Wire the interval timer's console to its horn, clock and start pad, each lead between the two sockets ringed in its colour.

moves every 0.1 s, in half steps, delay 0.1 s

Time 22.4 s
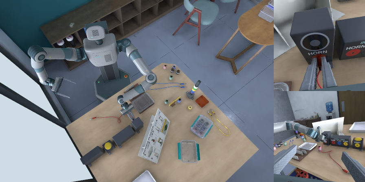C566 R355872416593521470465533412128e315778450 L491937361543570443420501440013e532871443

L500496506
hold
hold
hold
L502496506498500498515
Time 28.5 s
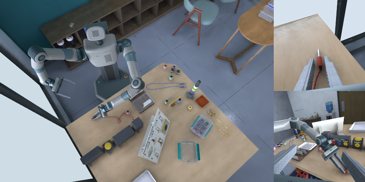C566 R355872415593521470465533412128e315777450 L388947371430566474465500594028e501865428

hold
hold
hold
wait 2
L500482504500498500500
L498454502500496500500
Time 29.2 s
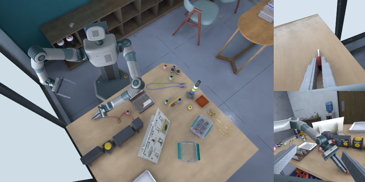C566 R355873415593521470464533412128e315777450 L388947371430566474465500594012e501865428

L488436499500492500500e476424494
L474440494500486500500e450406493
L463450491500482500500e438422492
L455456491500482500500e452468493
L443452486500476500500e468522492
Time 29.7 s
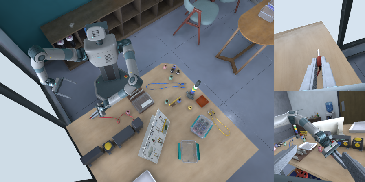C566 R355872416593521470465533412128e315777450 L384936370432567469458500591012e494849426

L425444477500466500500e455544489
L416436468498456502500e429538487
L418434464498454502500e412514490
L436438468498454502500
L458444471498454500500
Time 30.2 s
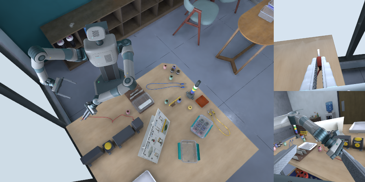C566 R355872415593521470464533412128e315777450 L367924364443567452436500577012e482853424

L488452475498454500500
L514456477498454500500
L544464479500456500500e480480503
L567468481500456500500e496480502
L589474484500456500500e518476503
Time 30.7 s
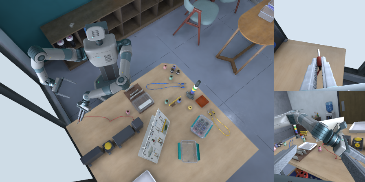C566 R355873415593521470465533412128e315777450 L366913357466567434411500546012e470849424

L607480485500454500500e526482502
L617482486500454500500e536482502
L621482486500456500500e536484502
L621482486500456498500e538482505
L621484488500456498500e528474506
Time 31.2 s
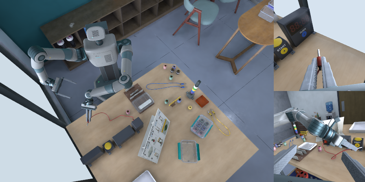C566 R355873415593521470465533412128e315777450 L391908353491567426401499512012e478844425

L623486488500454498500e526476506
L627494491500454500500e532482506
L627508495500456500500
L626520499500458500500
L622536504500462498500
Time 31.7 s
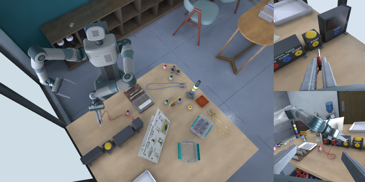C566 R355873415593521470465533412128e315777450 L417907350515567427402499480012e485840426

L618550510500466498500
L611562514500470498500e540540501
L605570515500474500500e542540503
L595572519500476500500
L587570520500480500500
